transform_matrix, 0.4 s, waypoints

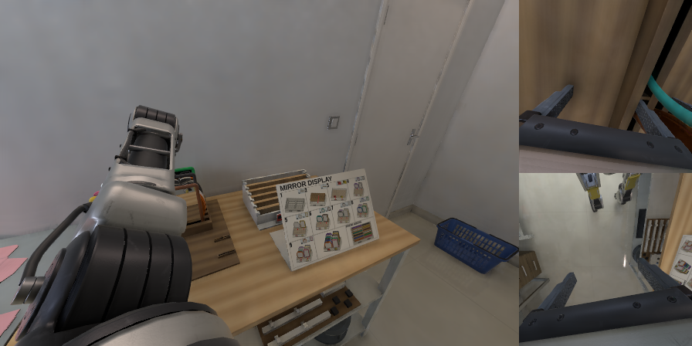R 324 -107 404, 0 0 -100, 0 100 0, 110. L 67 685 40, 4 21 -98, 20 96 21, 110. Base. Head 55 25. Camera 93 79 562, 52 74 -42, 82 -57 0
right matrix: -1.000 0.000 0.000 0.324 0.000 1.000 -0.001 -0.107 0.000 -0.001 -1.000 0.404; gripper: 0.110
left matrix: -0.979 0.201 0.043 0.067 0.205 0.956 0.210 0.685 0.001 0.214 -0.977 0.040; gripper: 0.110
base: 0.000 0.000 0.000
head: 0.961 0.436

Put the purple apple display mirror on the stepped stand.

right matrix: -1.000 0.000 0.000 0.323 0.000 1.000 0.002 -0.110 0.000 0.002 -1.000 0.405
left matrix: -0.980 0.192 0.043 0.059 0.197 0.961 0.193 0.647 -0.005 0.198 -0.980 0.040
base: 0.000 -0.001 0.000
head: 0.949 0.435
